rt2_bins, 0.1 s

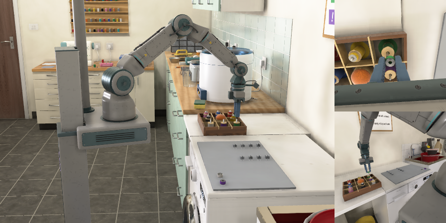R 651 43 97, 0 -1 -100, -24 -97 1, 19. Base. Camera -199 -1643 624, 27 93 -27, 96 -28 0

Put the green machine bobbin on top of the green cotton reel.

0 128 128 128 128 128 128 254 128 128 128
